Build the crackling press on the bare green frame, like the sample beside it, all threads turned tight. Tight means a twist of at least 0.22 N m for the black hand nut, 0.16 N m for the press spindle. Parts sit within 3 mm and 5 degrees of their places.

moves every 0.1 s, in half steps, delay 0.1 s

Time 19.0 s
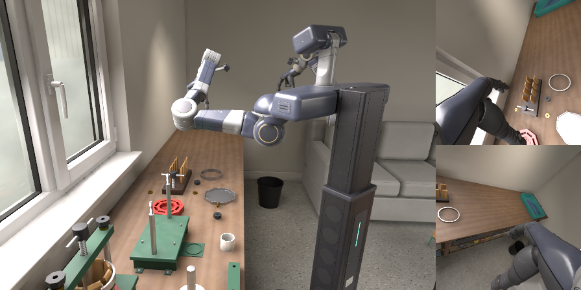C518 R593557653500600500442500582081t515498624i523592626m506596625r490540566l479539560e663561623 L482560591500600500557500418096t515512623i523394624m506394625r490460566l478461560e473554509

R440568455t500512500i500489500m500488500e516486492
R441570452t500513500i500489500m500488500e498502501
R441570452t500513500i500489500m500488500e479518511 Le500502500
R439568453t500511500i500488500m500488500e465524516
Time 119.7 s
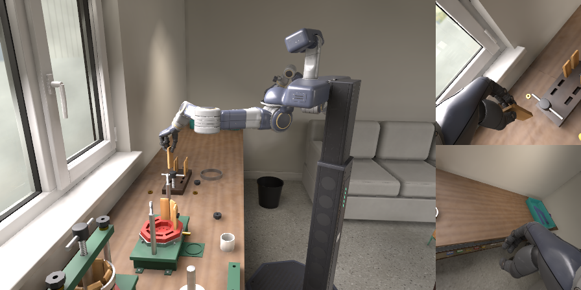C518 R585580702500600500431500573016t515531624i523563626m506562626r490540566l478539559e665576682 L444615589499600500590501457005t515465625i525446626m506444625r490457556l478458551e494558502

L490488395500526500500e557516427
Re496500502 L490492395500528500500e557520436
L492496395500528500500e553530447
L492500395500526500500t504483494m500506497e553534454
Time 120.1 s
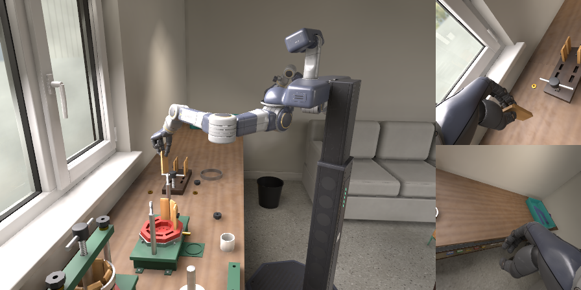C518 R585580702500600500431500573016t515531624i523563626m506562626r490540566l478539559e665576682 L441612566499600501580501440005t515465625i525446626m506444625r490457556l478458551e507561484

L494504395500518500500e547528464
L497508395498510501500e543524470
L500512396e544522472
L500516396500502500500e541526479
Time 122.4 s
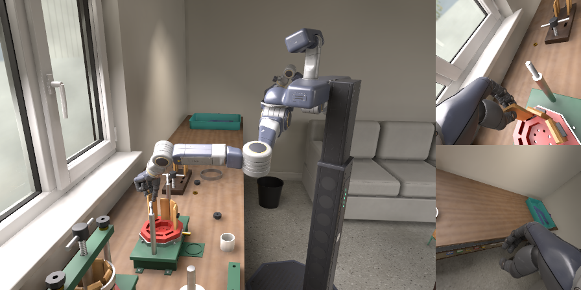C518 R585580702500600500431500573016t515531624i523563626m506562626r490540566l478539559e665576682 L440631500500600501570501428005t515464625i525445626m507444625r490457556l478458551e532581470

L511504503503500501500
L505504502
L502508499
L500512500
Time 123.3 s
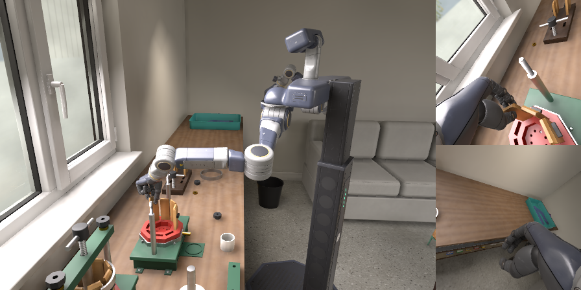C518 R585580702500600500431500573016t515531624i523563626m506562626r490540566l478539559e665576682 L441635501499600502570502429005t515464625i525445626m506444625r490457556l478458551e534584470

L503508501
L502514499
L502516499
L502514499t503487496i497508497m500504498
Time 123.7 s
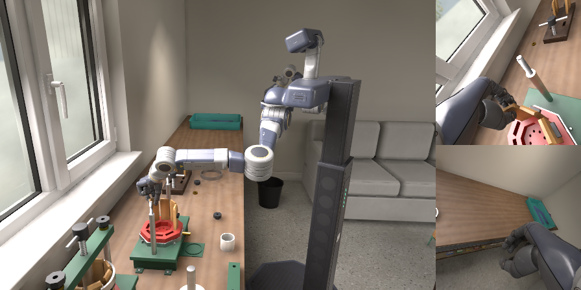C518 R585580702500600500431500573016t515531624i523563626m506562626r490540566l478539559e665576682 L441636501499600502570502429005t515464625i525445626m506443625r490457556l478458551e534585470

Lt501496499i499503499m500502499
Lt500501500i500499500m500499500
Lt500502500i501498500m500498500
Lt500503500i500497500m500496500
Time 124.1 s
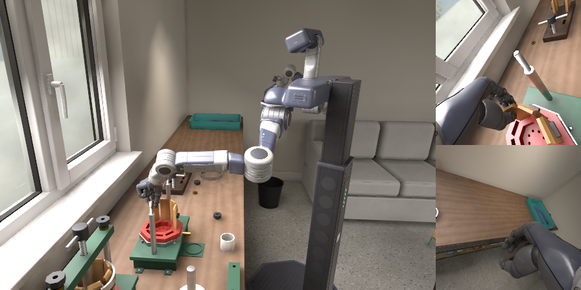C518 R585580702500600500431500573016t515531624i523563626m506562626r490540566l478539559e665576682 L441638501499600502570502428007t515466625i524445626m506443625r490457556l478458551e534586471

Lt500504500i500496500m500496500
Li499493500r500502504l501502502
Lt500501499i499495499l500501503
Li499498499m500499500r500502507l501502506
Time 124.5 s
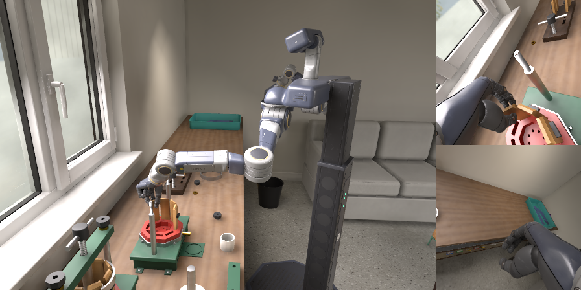C518 R585580702500600500431500573016t515531624i523563626m506562626r490540566l478539559e665576682 L441638501499600502570502428016t515470625i524440626m506438625r490458556l478459551e534586471

Lt500499500r500500504
L502496499r500500502l500500502
L502476499r500500502l500500502
L503454501r500500502e500472491
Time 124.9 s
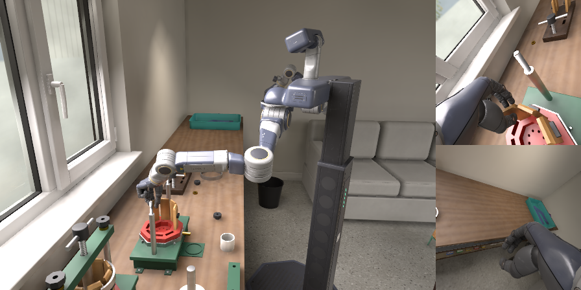C518 R585580702500600500431500573016t515531624i523563626m506562626r490540566l478539559e665576682 L441638501499600502570502428017t515469625i523438625m506438625r490459563l479461557e534586471

L503440501r500500502l501501502e499462489
L504434500r500500502
L504444498
L502460499l500500501
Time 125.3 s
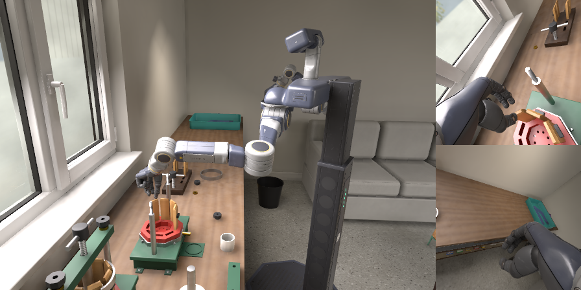C518 R585580702500600500431500573016t515531624i523563626m506562626r490540566l478539559e665576682 L442625501499600502570502429017t515469625i523438625m506438625r490459565l479461559e534578468

L500478500
hold
hold
hold
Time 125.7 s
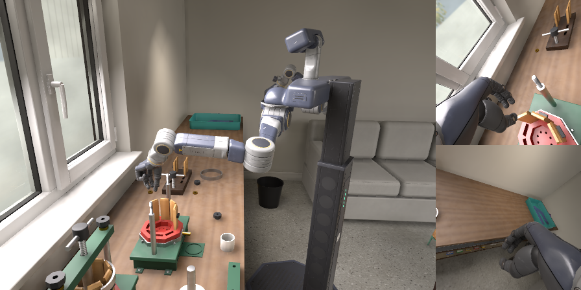C518 R584580702500600500431500573016t515531624i523563626m506562626r490540566l478539559e665576682 L441621501499600502570502428017t515469625i523438625m506438625r490459566l478461560e534577468

hold
hold
L504500498
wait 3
B502497504
B506487514
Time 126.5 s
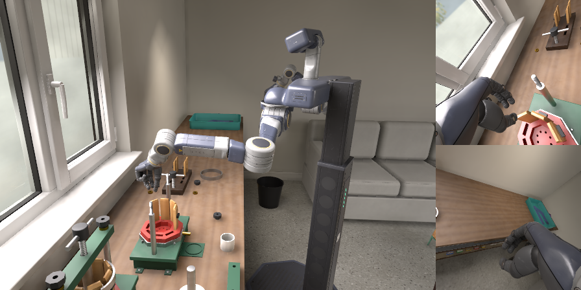C518 R584580702500600500431500572016t515531624i523563626m506562626r490540566l478539559e665576682 L442621501499600502570502429017t515469625i523438625m506438625r490459566l478461560e534577468

B512473528
L505494509 B518461541
B522453550
B524450553
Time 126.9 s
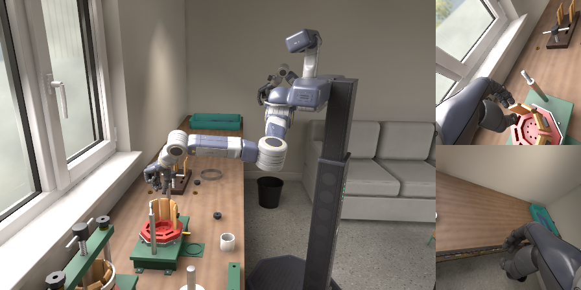C518 R574580713500600500424500565016t515531624i523563626m506562626r490540566l478539559e658577698 L452621498499600503577502436017t515469625i523438625m506437625r490459566l478461560e544577474

B523452551
B520458545
B515468536
B509481522
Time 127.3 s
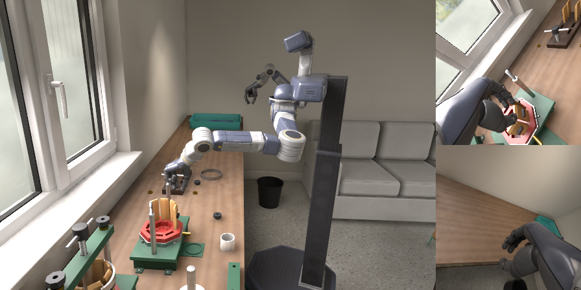C518 R556581730500600500415500553016t515531624i523563626m506562626r490540566l478539559e641576727 L467621500499600502585502448017t515469625i523438625m506437625r490459566l478461560e563577488

hold
hold
hold
hold
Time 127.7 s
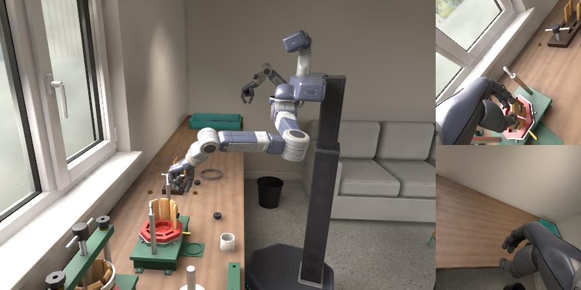C518 R553580730500600500414500551016t515531624i523563626m506562626r490540566l478539559e636576734 L470621498498600502587503450017t515469625i523438625m506437625r490459566l478461560e568577492

hold
hold
hold
hold
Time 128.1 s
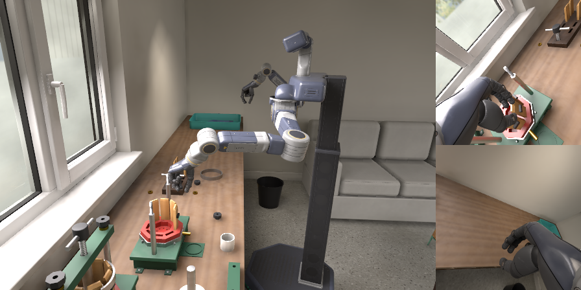C518 R553580731500600500414500551016t515531624i523563626m506562626r490540566l478539559e636576733 L470621499499600502587502450017t515469625i523438625m506437625r490459566l478461560e568577492

hold
L503478505t500503500i500497500m500497500
L501458520
L499458550500498500500
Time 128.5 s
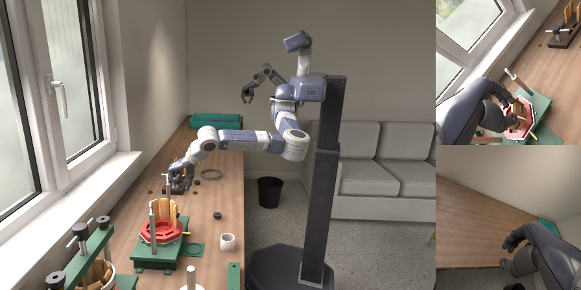C518 R553580730500600500414500551016t515531624i523563626m506562626r490540566l478539559e636576734 L470618499499600502587502450019t515470625i523436625m506436625r490459566l478461560e568576492

L499470580500496500500e503476496
L498484598500494500500
L495496607500490500500
L492502608500490500500e478484500
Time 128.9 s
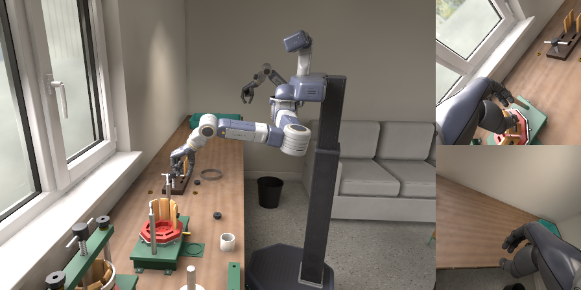C518 R553580731500600500414500551016t515531624i523563626m506562626r490540566l478539559e636576734 L469613518499600502589502453022t515472625i524435625m506435626r490459566l478461560e568572491

L492506608500490500500e467476502
L489510608500490500500e459478504
L489512608500490500500e446482508
L488514606500490500500e431484516
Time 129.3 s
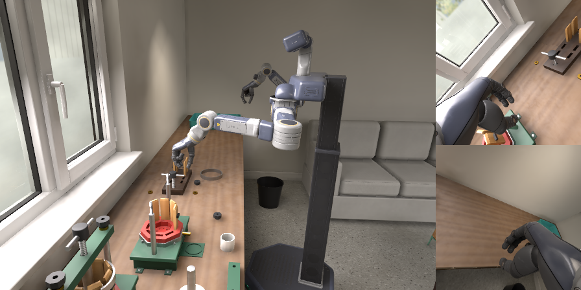C518 R553580731500600500414500551016t515531624i523563626m506562626r490540566l478539559e636576733 L467615545499600501592501461022t515472625i524435625m506435626r490459566l478461560e557566492

L485516605502490499500e424486519
L483516606503490501500
L483518606501490502500
L483520604500490500500
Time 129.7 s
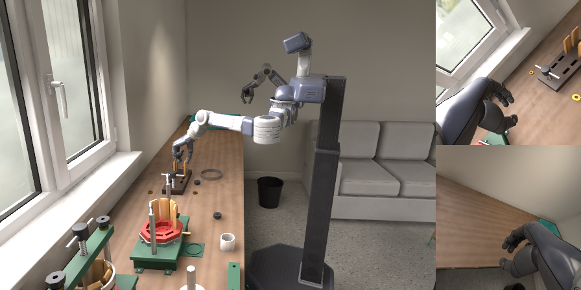C518 R553580731500600500414500551016t515531624i523563626m506562626r490540566l478539559e636577734 L464618566499600501594501467022t515472625i524435625m506435626r490459566l478461560e544565497

L483522604500488500500
L482524602500488500500e411512567
L479526602500490500500e416512576
L476526601500490500500e423516581
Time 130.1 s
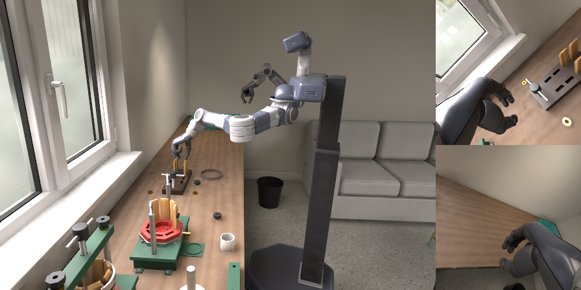C518 R553580731500600500414500551016t515531624i523563626m506562626r490540566l478539559e636576734 L459624589499600500597501475022t515472625i524435625m506435626r490459566l478461560e524567510

R502500499 L478528600500490500500e429520592
L476530601500490500500e438518596
L475532599501490502500e448524600
L474532597501490502500e457524604
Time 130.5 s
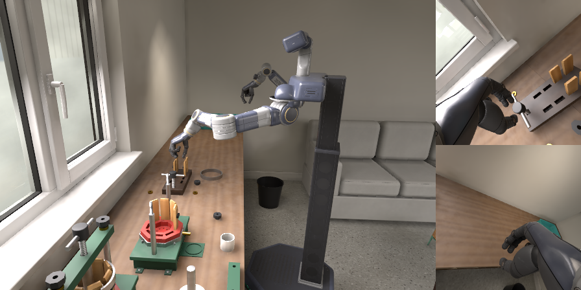C518 R553580731500600500414500551016t515531624i523563626m506562626r490540566l478539559e636576733 L453632615500600500599500483022t515472625i524435625m506435626r490459566l478461560e506572535

L472532596500490500500e466518606
L471534595500492500500e475520611
L472536592501494502500e484518608
L472534580
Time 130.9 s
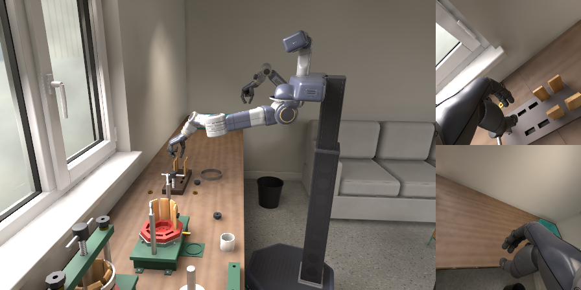C518 R553580731500600500414500551016t515531624i523563626m506562626r490540566l478539559e636576733 L448639634500600500599500489022t515472625i524435625m506435626r490459566l478461560e501575554

L475530568
L479522550
L485516533
L492508515
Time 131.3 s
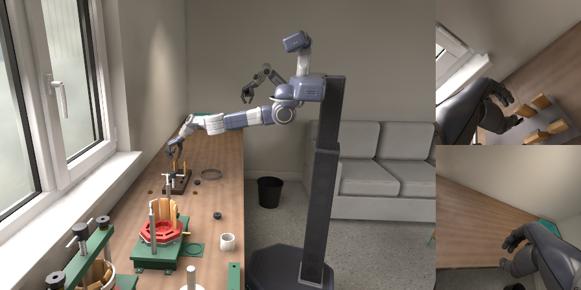C518 R553580731500600500414500551016t515531624i523563626m506562626r490540566l478539559e636576733 L442646649500600500600500490022t515472625i524435625m506435626r490459566l478461560e502579575

hold
hold
hold
hold
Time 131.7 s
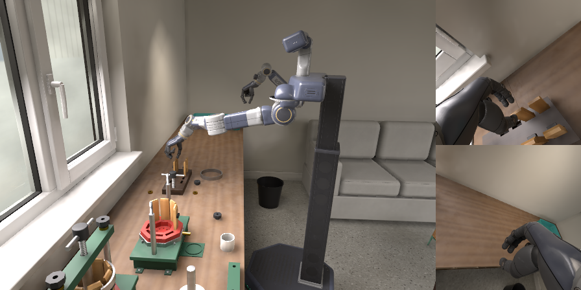C518 R553580731500600500414500551016t515531624i523563626m506562626r490540566l478539559e636576733 L442646650499600500599501490022t515472625i524435625m506435626r490459566l478461560e502580576

hold
L500498496
hold
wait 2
L502518499
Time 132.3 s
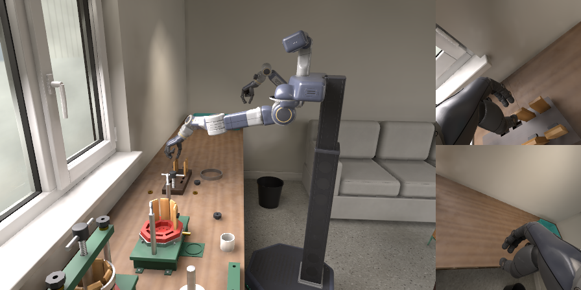C518 R553580731500600500414500551016t515531624i523563626m506562626r490540566l478539559e636576733 L442646649499600500599501490022t515472625i524435625m506435626r490459566l478461560e502580575

L502540499
L504544498
L503538496
L502520499500500500500
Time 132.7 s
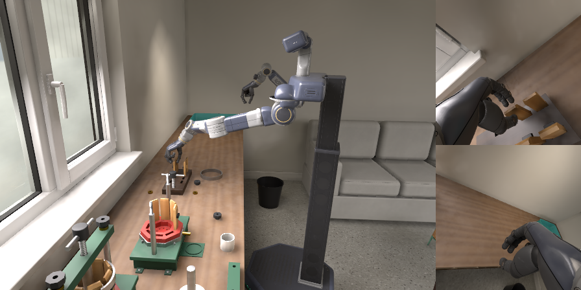C518 R553580731500600500414500551016t515531624i523563626m506562626r490540566l478539559e636576733 L442655650500600500599501490022t515472625i524435625m506435626r490459566l478461560e503584577

hold
hold
L503498496t500494500i500504500m500505500
Lt500493500i500505500
Li500505500m500506500
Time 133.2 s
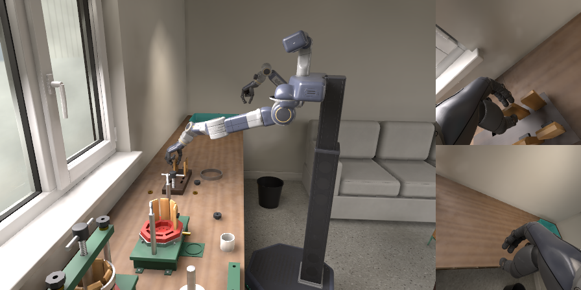C518 R553580731500600500414500551016t515531624i523563626m506562626r490540566l478539559e636576733 L442656650500600500599500490017t515469625i524437625m506437626r490459566l478461560e503585578

Lt500494500i500505500m500506500
Lt500495500i500505500m500506500
Li500505500m500503500
Lt500496499i500502500m500502499
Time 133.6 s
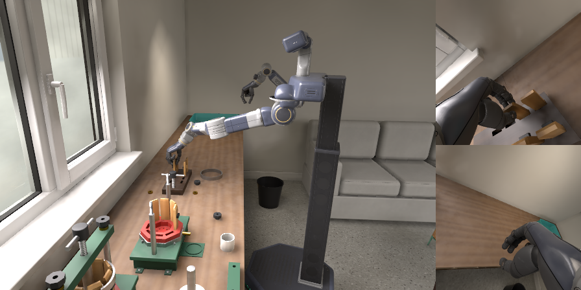C518 R553580731500600500414500551016t515531624i523563626m506562626r490540566l478539559e636576733 L442656650500600500599500490008t515465625i524442626m506442626r490459566l478461560e503585578

Lt501490496i499503498m500504497r500500499l501500499
Lt502484494i499505497m500507496r500500497l501500497
Lt502483494i499507497m499508496
L501496497t501485495r500500497l501500497
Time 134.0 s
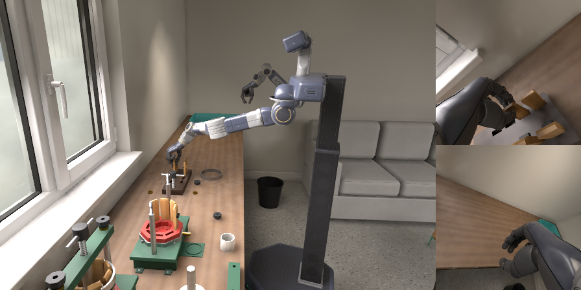C518 R553580731500600500414500551016t515531624i523563626m506562626r490540566l478539559e636576733 L442656650500600500599500490006t515463625i524442625m507443625r490459565l479461559e503585578

L501482497r500500497l501499497e496486502
L501468497
L501460497r500500497l500500498
L503462496l500500498
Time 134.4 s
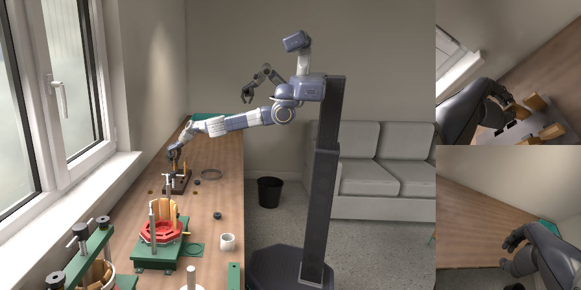C518 R553580731500600500414500551016t515531624i523563626m506562626r490540566l478539559e636576733 L442651650500600500599500490005t515463624i524442625m506443625r490459561l479460555e502581577

L501476497r500499497l500500498
L501492497
Lr500499498l500499499
hold
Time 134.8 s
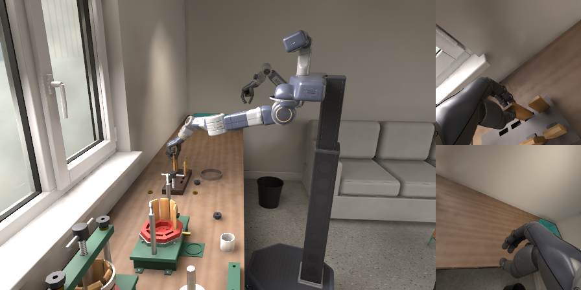C518 R553580731500600500414500551016t515531624i523563626m506562626r490540566l478539559e636576733 L442647650500600500599500490005t515463624i524442625m506443625r490459558l479460553e502580576

L503494496
L502474495r499499499l500499499
L496452488
L488438468e490468473
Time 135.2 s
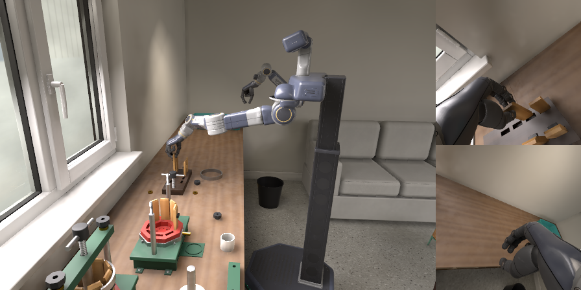C518 R553580731500600500414500551016t515531624i523563626m506562626r490540566l478539559e636576733 L442643649500600500599500490005t515463624i524442625m506443625r490458557l478459551e502579575

L479436443e491468453
L471448418e494476437
L467464407e499484433
L466474401e506490427
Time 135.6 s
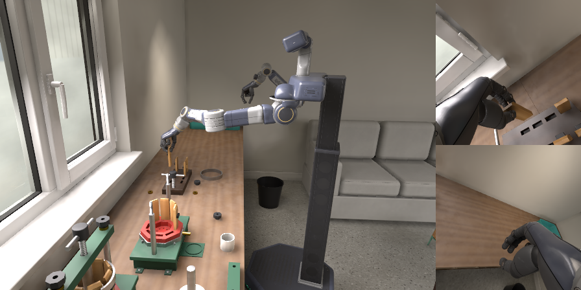C518 R553580731500600500414500551016t515531624i523563626m506562626r490540566l478539559e636576733 L436631636499600500600501490005t515463624i524442625m506443625r490458556l478459551e500573565

L467478398e510496429
L468482397e514494432
L471484398
L475486396
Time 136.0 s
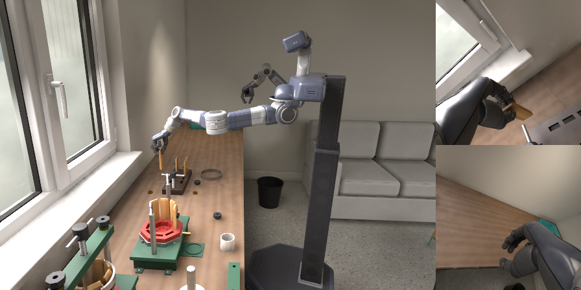C518 R553580731500600500414500551016t515531624i523563626m506562626r490540566l478539559e636576733 L428627614500600500599500490005t515463624i524442625m506443625r490458556l478459551e502571548

L475490393e523498440
L476490395499502503500
L478490394
L483492394
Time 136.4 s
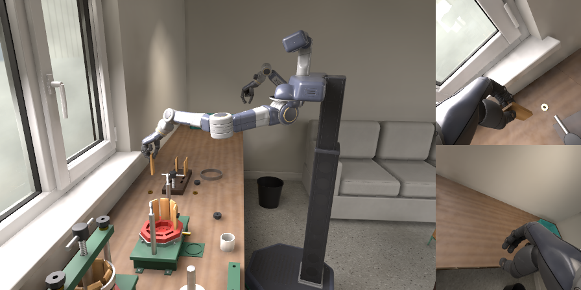C518 R553580731500600500414500551016t515531624i523563626m506562626r490540566l478539559e636576733 L421625587499600500599501489005t515463624i524442625m506443625r490458556l478459551e508571532

L484492393e525500457
L485494395e525498462
L489494393e522506468
L491494394e524506469
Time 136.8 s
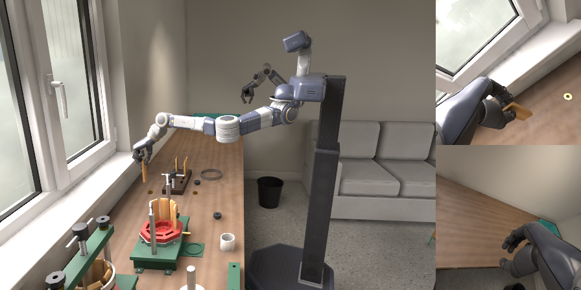C518 R553580731500600500414500551016t515531624i523563626m506562626r490540566l478539559e636576733 L417623564499600500599501489005t515463624i524442625m506443625r490458556l478459551e513572523

L495496392501502502500e523504470
L499496392
L504496392
L508496394
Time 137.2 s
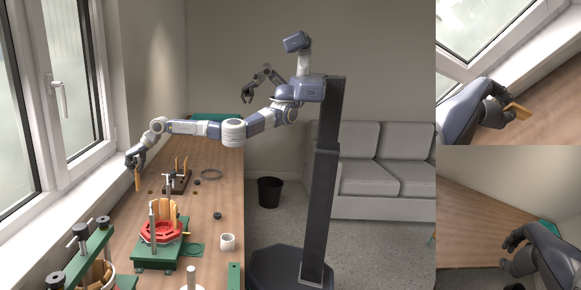C518 R553580731500600500414500551016t515531624i523563626m506562626r490540566l478539559e636576734 L416623543498600501599502488005t515463624i524442625m506443625r490458556l478459551e517573517

L512498394i498508497r500499499
L519500395e518502482
L526500396e521498480
L535500398
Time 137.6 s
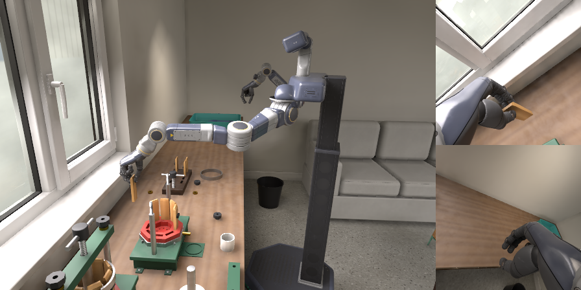C518 R553580731500600500414500551016t515531624i523563626m506562626r490540566l478539559e636576734 L418623519498600501599502488005t515463624i524443625m506443625r490457556l478459551e522575513

L543504401
L554506409
L560510421
L561514443
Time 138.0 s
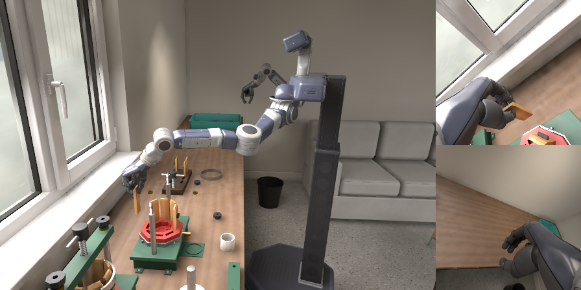C518 R553580731500600500414500551016t515531624i523563626m506562626r490540566l478539559e636576733 L429625495498600500599502488005t515463624i524443625m506443625r490457556l478459551e532578505

L553520463e543512475
L532528483
L512530496
L502520504
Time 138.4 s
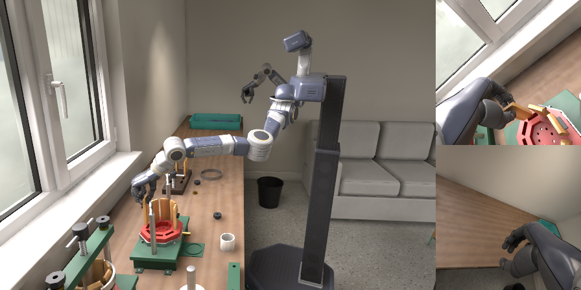C518 R553580731500600500414500551016t515531624i523563626m506562626r490540566l478539559e636576733 L437630490498600500599502488005t515463624i524443625m506443625r490457556l478459551e539580502

L501506502
hold
hold
hold
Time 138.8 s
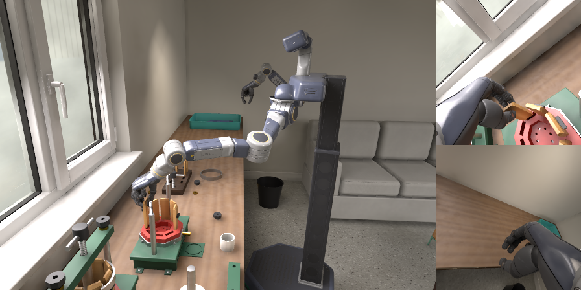C518 R553580731500600500414500551016t515531624i523563626m506562626r490540566l478539559e636576734 L437632490498600500599502488005t515463624i524443625m506443625r490457556l478459551e539582502

hold
L501496502
L502496504
hold
hold
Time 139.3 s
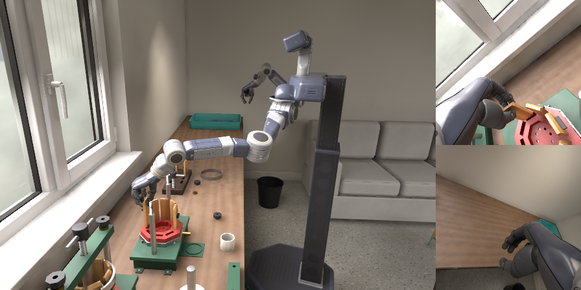C518 R553580731500600500414500551016t515531624i523563626m506562626r490540566l478539559e636576733 L436631490498600500599502488005t515463624i524443625m506443625r490457556l478459551e539582502

hold
L505502504
L506504511497500499500
L504504507
L504504503500500500500
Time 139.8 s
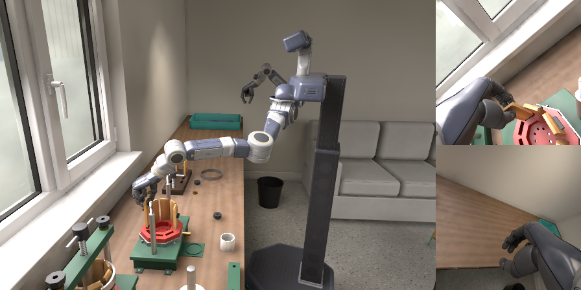C518 R553580731500600500414500551016t515531624i523563626m506562626r490540566l478539559e636576733 L437632492498600499599502488005t515463624i524443625m506443625r490457556l478459551e539582502

L503508501
L502510499
L503508501
L503502501
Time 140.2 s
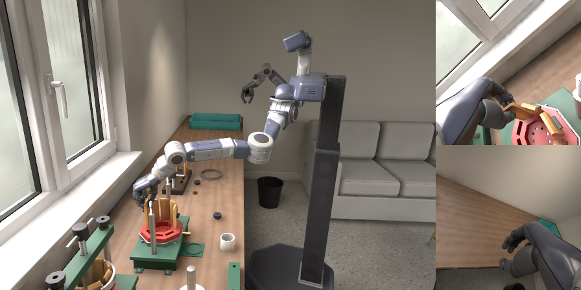C518 R553580731500600500414500551016t515531624i523563626m506562626r490540566l478539559e636576733 L437634491498600499599502488005t515463624i524443625m506443625r490457556l478459551e539583502

hold
hold
L503506501
L503514501
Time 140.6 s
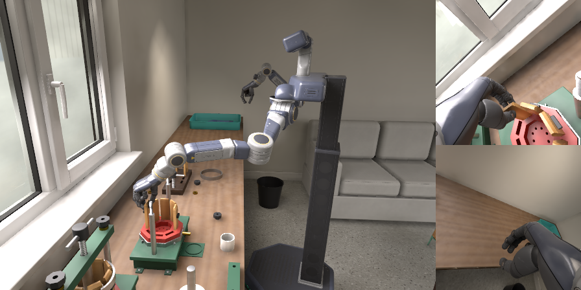C518 R553580731500600500414500551016t515531624i523563626m506562626r490540566l478539559e636576733 L437635492498600499599502488005t515463624i524443625m506443625r490457556l478459551e539583502

L501516502
L500512500t501489496i499506498m500506498
L502506499t500496499i500502499m500502499
Lt500501500i500499500m500499500
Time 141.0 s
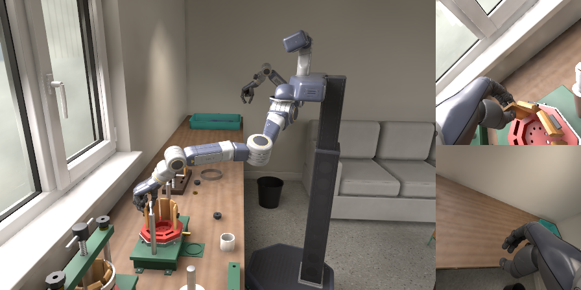C518 R553580731500600500414500551016t515531624i523563626m506562626r490540566l478539559e636576733 L437638492498600499599502488006t515463624i524443625m506443626r490457556l478459551e539585503

Lt500502500i500498500m500498500
Lt500503500i500497500m500497500
L503500501t500504500i500496500m500496500
Li500497500r500501501l500500501
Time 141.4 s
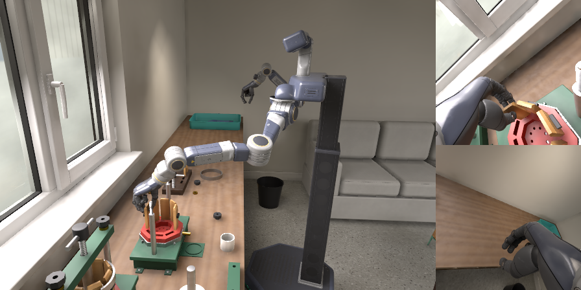C518 R553580731500600500414500551016t515531624i523563626m506562626r490540566l478539559e636576733 L437638491498600499599502488011t515466625i524440625m506440626r490457556l478459551e539585503

Li500499500r500502504l500500503
L503494501t500503499i500498500m500497499r500501503l500501503
L503472501i500497500r500501506l501502505
L503448501t500503500l501501503
